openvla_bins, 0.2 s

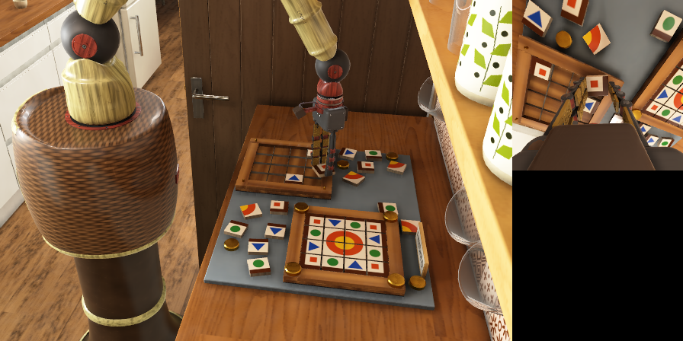R 182 -19 1395, 0 83 55, 31 53 -79, 45. Base. Camera 843, 0 -83 -55

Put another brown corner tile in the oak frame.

92 126 131 127 148 142 71 128 128 128
